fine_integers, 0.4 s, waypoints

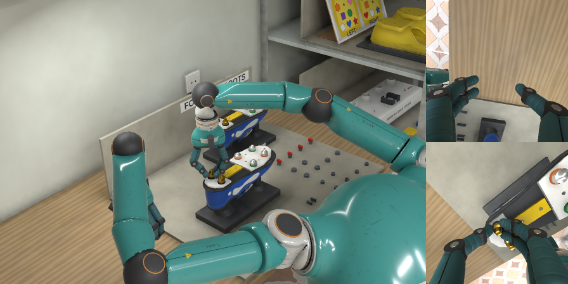R 485 184 171, 0 0 -100, -33 -95 0, 9, tips 0 -14 145, 12 12 146, -12 13 146. L 349 457 177, 0 -1 -100, 91 41 0, 62, tips 0 40 145, 12 -39 146, -12 -39 147. Base. Camera -741 850 1076, 76 -42 -50, -51 -86 -5
48546,18431,17099,30963,-5192,22,907,0,-1389,14486,1151,1197,14585,-1152,1258,14557,34941,45749,17695,17076,26264,-107,6230,0,4039,14510,1152,-3908,14636,-1151,-3894,14660,0,0,0

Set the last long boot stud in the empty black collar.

48395,18419,18060,31296,-2317,10,1357,0,-1617,14497,1152,1422,14591,-1151,1490,14564,34924,45756,17695,17075,26264,-107,6283,0,4065,14511,1151,-3944,14639,-1152,-3930,14663,22,-16,-1
